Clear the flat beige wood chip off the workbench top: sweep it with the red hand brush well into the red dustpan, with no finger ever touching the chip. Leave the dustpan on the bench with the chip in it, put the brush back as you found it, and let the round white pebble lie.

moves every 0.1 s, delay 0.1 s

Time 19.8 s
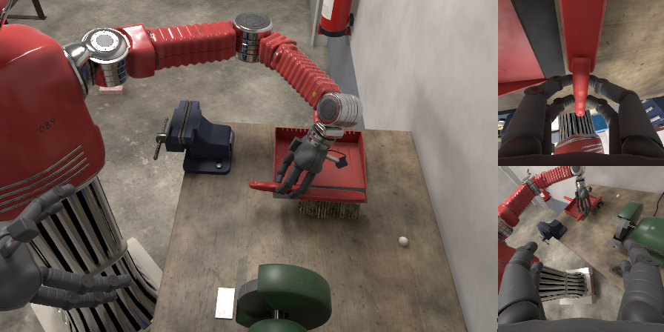C549 R448619322549559564559531426126t518426647i518574647m482574647r482426647e358638285 L526695407459590484494480402015t518515645i518484646m482484646r482515646e504640485

L501497527
L502496533
L502495536500500501500
L502495537
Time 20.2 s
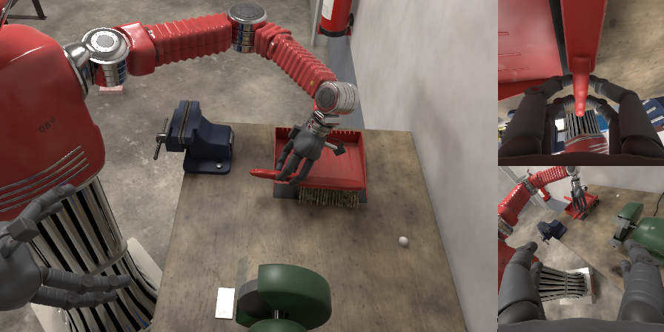C549 R448619322549560564560531426126t518426647i518574647m482574647r482426647e358638285 L526694418459590484494479402015t518515645i518484646m482484646r482515646e501638491

L502498536503500500500
L502500535506500500500
L501497531510500500500
L501491526513500499500
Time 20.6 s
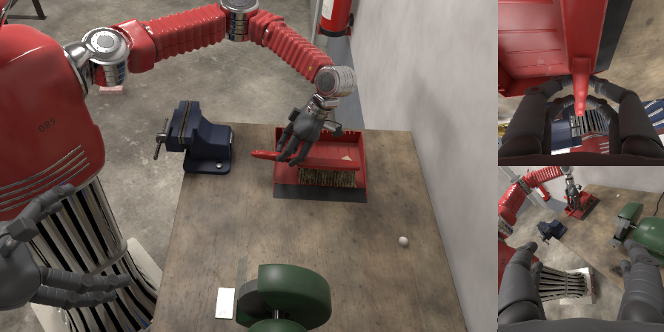C549 R448619322549560564560531426126t518426647i518574647m482574647r482426647e358638285 L527694435459591491494487401015t518515645i518484646m482484646r482515646e495635500

L499479508511500499500t500473485i500541473
L498468491507500500500
L499470486504500500500
L499479490502500499500
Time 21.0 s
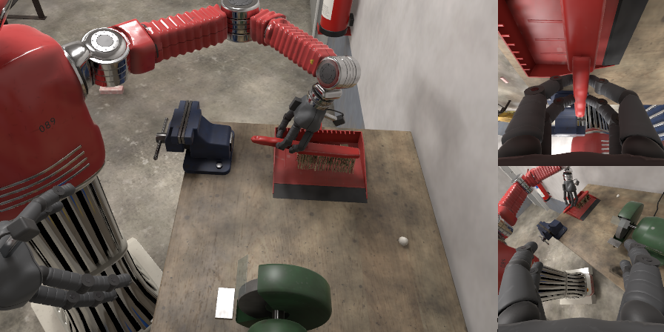C549 R448619322549560564559531426126t518426647i518574647m482574647r482426647e358638285 L527685435459591501494498400015t518515645i518484646m482484646r482515646e497635498

L499489496
hold
hold
hold
hold
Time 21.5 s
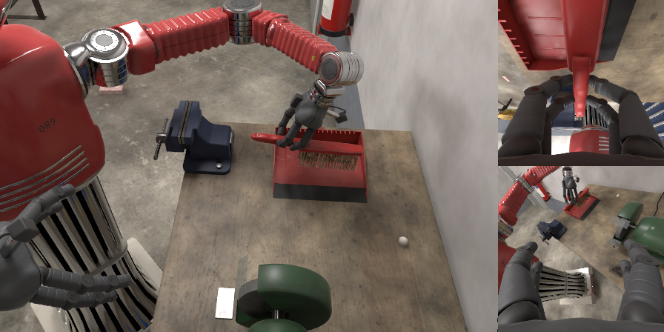C549 R448619322549560564559531426126t518426647i518574647m482574647r482426647e358638285 L527681433460591502494500400015t518515645i518484646m482484646r482515646e499635495

L496498495500497499500
L491497489500494499500
L486497481500489499500
L482498474500485499500
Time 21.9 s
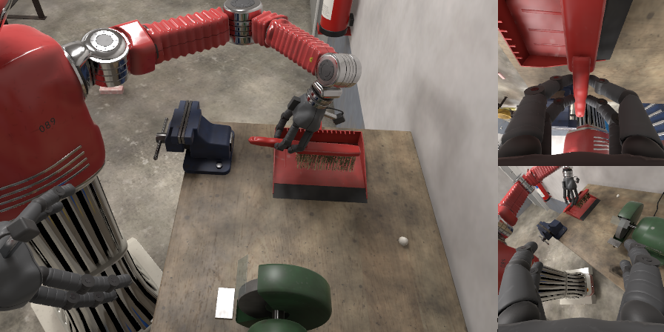C549 R448619322549560564559531426126t518426647i518574647m482574647r482426647e358638285 L524681429460592499503500400015t518515645i518484646m482484646r482515646e499635495

L479498470500483499500
L478498469500482499500
L478498468500481499500
L478498468500481499500e504498494
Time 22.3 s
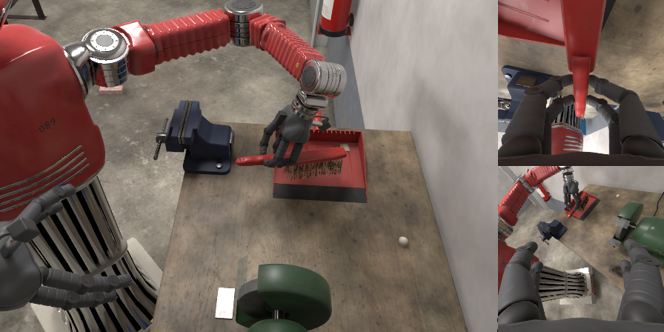C549 R448619322549560564559531426126t518426647i518574647m482574647r482426647e358638285 L515681415462592489529501404015t518515645i518484646m482484646r482515646e500636494

L477498467500481499500e503498495
L478498468500481500500e504499493
L477500468501481500500e505502490
L478499469500481499500
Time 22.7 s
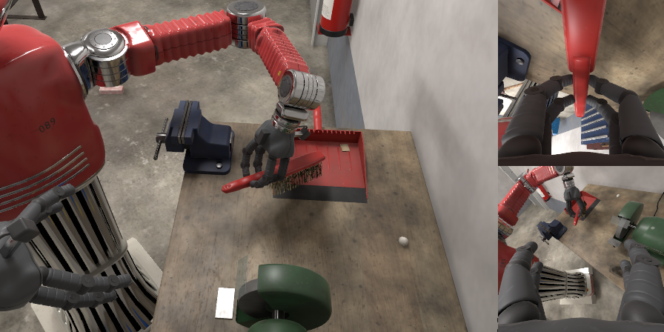C549 R448619322549560564559531426126t518426647i518574647m482574647r482426647e358638285 L506682400466592480555501416015t518515645i518484646m482484646r482515646e502636490

L477500468500481500500
L477499468500481500500
L477500468501481500500
L477500468501481500500
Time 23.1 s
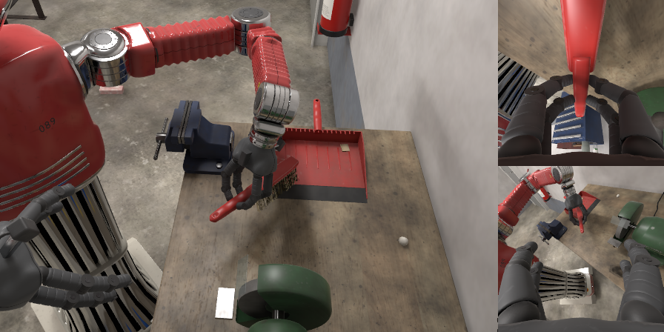C549 R448619322549560564559531426126t518426647i518574647m482574647r482426647e358638285 L496682385473592471576502435015t518515645i518484646m482484646r482515646e505637483

L478500468500481500500
L477501467500481499500
L477501468501481500500
L477501468501481500500e508502466
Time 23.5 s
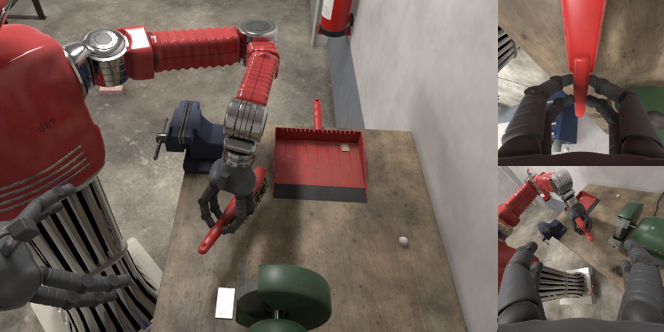C549 R448619322549560564559531426126t518426647i518574647m482574647r482426647e358637285 L487684370482592465591502459015t518515645i518484646m482484646r482515646e508640471

L477501468501481500500e507501463
L478502469500482500500e505503462
L479506470500483500500e503505461
L481511474501484500500
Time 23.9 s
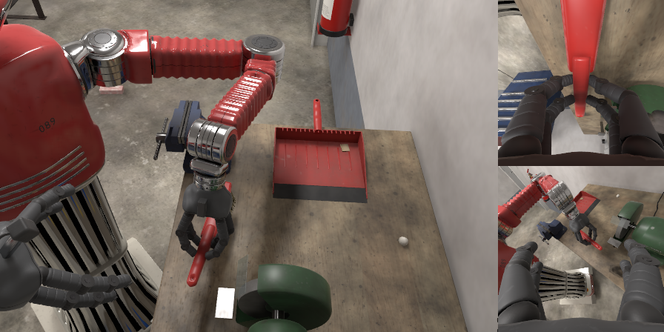C549 R448619322549560564559531426126t518426647i518574647m482574647r482426647e358638285 L478686356492592462599502485015t518515645i518484646m482484646r482515646e511641455

L488517484501490500500
L495521496
L499517502500499500500
L500509502
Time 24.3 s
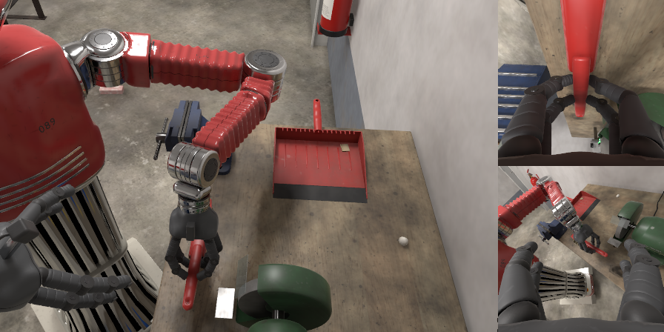C549 R448619322549560564559531426126t518426647i518574647m482574647r482426647e358638285 L475694352495592462600503494015t518515645i518484646m482484646r482515646e511644449

hold
L499500500
hold
hold
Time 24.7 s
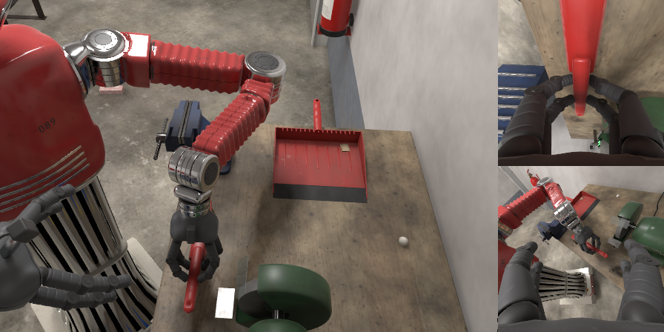C549 R448619322549560564559531426126t518426647i518574647m482574647r482426647e358638285 L475695352495592462600503494015t518515645i518484646m482484646r482515646e510646449

L499499501500500501500t500479490i500533481m500533482r500468482
Lt500493498i500512496m500512496r500488496
Lt500501500i500500501m500500501r500500501
L500499501i500499500m500499500r500500499
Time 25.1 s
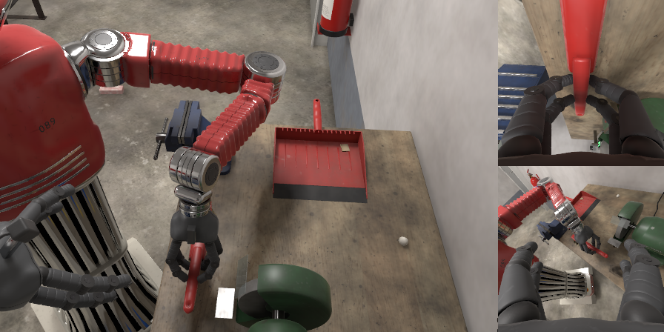C549 R448619322549560564559531426126t518426647i518574647m482574647r482426647e358638285 L475695352495592462600504494017t518516646i518483646m482483646r482516647e510646449

Lt500500499r500500499
Lt500500499i500500499m500500499r500500499
Lt500502500i500498499m500498499r500502500
Lt500508501i500494500m500494500r500508500
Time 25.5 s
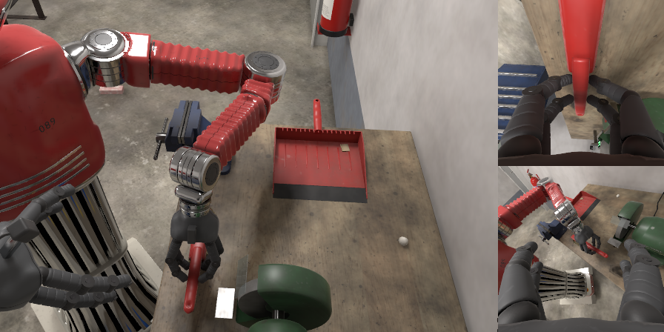C549 R448619322549560564559531426126t518426647i518574647m482574647r482426647e358638285 L475695352494592462600504494021t518518645i518481646m482481646r482518646e510646449

Lt500509501i500492500m500492500r500509500
Lt500506500i500495500m500495500r500506500
Lt500502500i500498500m500498500
hold
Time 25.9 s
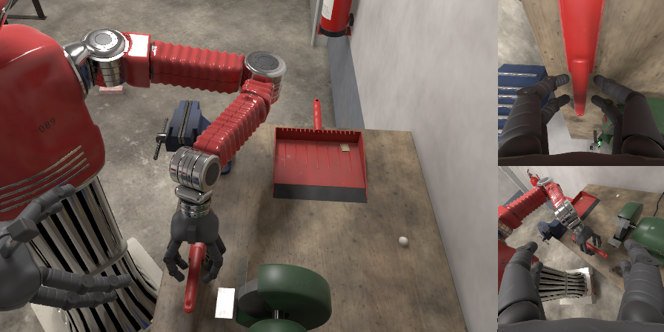C549 R448619322549560564559531426126t518426647i518574647m482574647r482426647e358638285 L475696352495592462600504494036t518526646i518474646m482474646r482526646e510646449

L500497501t500502500i500497500m500497500r500503500
L500492503t500503500
L500486506
L500477510
L501469513
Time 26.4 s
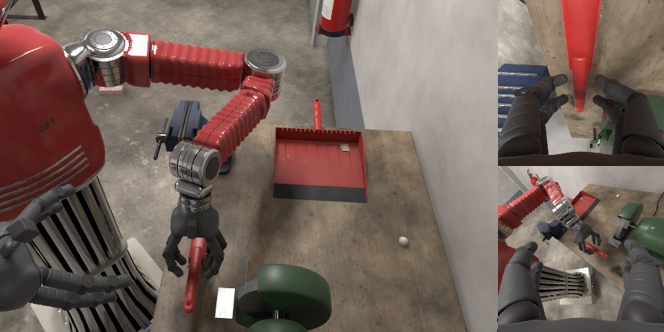C549 R448619322549559564559531426126t518426647i518574647m482574647r482426647e358638285 L475692353495592462600504494041t518529646i518472646m482472646r482528646e510645450

L502462515
L502459517e501480514
L501461516e501481514
L501467514
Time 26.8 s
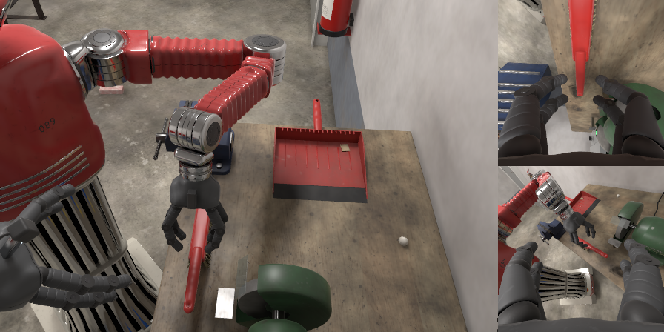C549 R448619322549559564560531426126t518426647i518574647m482574647r482426647e358637285 L476674361495592462600503494041t518529646i518471646m482471646r482528646e511636457

L501476510
L501483507
L500491503
hold
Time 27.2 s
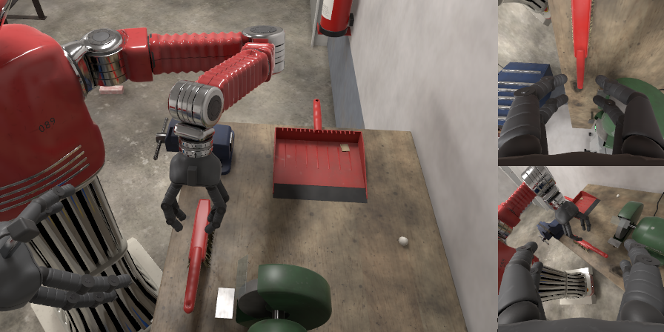C549 R448619322549560564560531426126t518426647i518574647m482574647r482426647e358637285 L477667364495592462600503494041t518529646i518471646m482471646r482528646e511633459

L499499501
hold
hold
hold
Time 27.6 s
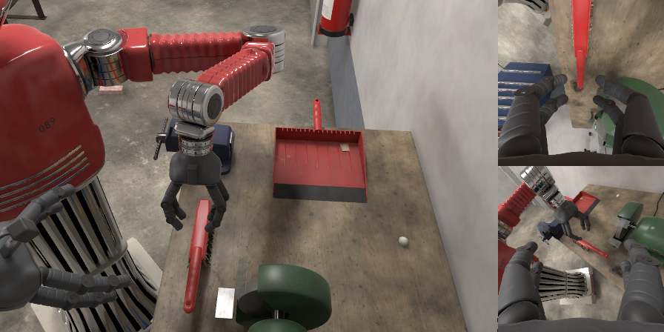C549 R448619322549560564559531426126t518426647i518574647m482574647r482426647e358637285 L477667364495592462600504494041t518529646i518471646m482471646r482528646e511633459

hold
hold
hold
hold
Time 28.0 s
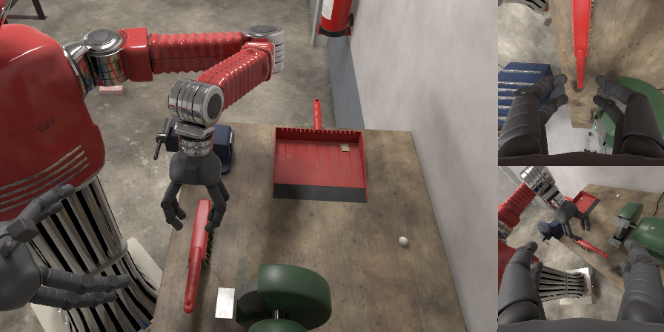C549 R448619322549560564559531426126t518426647i518574647m482574647r482426647e358637285 L477667364495592462600504494041t518529646i518471646m482471646r482528646e511633459

done
